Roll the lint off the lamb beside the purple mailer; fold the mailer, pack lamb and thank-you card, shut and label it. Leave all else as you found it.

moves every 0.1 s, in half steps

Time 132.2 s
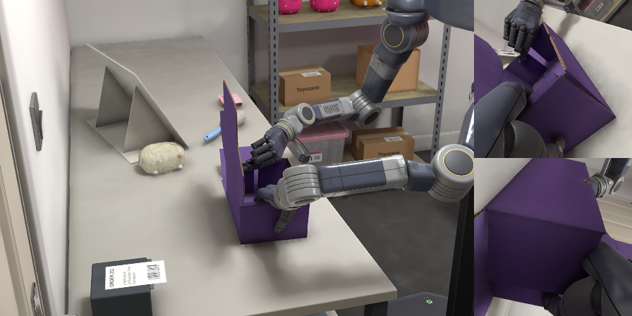C525 R502682624411536472523482404000t515540624i517551624m507545563r490543556l478542551e593679717 L519692567481596519513521403015t515462621i521432625m504432626r487432621l472432609e604647537

Lt502488496i499514496m500512496
Lt502487495i500515495m500513495l501503500
hold
Lt503485495i500516495m500513495r501506499
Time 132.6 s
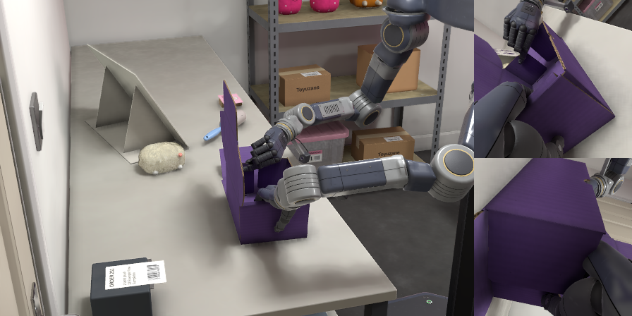C525 R502682624411536472523482404000t515540624i517551624m507545563r490543556l478542551e593679717 L519692567481596518513521403012t515461621i521434625m504434626r487433621l473432609e604647536

hold
Lt503484494i499516495m501513495l500503499
Lt503483493i499517494m501514494r500507498
L502500494t503482493l500503499
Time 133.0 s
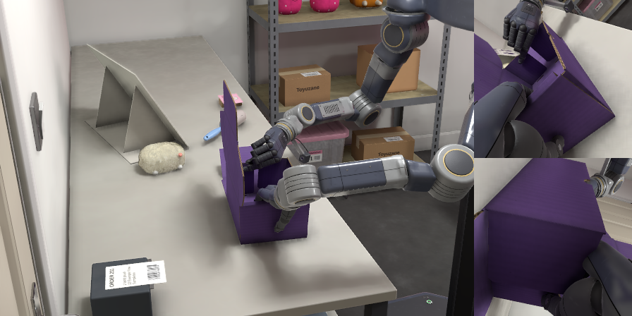C525 R502682624411536472523482404000t515540624i517551624m507545563r490543556l478542551e593679717 L519692567481596518513521403010t515460621i522435625m504435625r488434621l473433609e604647536

L502510492t503481492i499518493m500514494r500507498
L504518493502496501500e505504497
L504524495t504482493r501507498l500503500
L504530495t504481492m501512495
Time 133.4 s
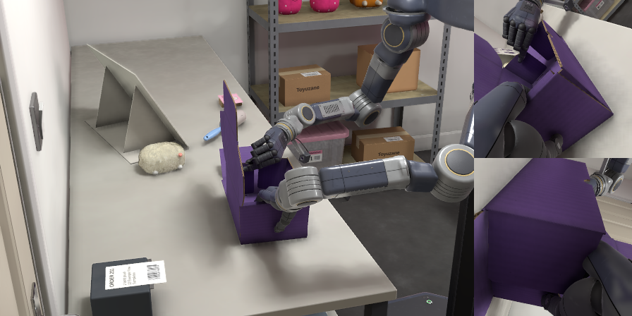C525 R502682624411536472523482404000t515539624i517551624m507545563r490543556l478542551e593679717 L519693566479596518514521403005t515458620i522439624m504438624r488437621l472433609e605647536

L503534497t505475487m501509496r500503499l500502500
L503536497
Lt505474486i499515494m500509496r500503499
L503534497
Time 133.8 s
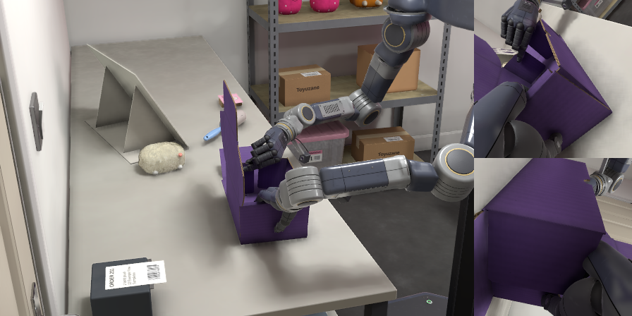C525 R502682624411536472523482404000t515539624i517551624m507545563r490543556l478542551e593678717 L519693566479596517513520403002t515457620i522439624m504439624r488437621l471432609e605647536

Lt505474485l501502500
hold
Lt505477488i499514495m501509497
L504536495t503483493i499510497m501507498r500502500
L504536493t502491497i499506498m501504498r500501500l501501500
Lt502495499i499504499m500503499
L504538495t502498500i499502499m500502499r500501500
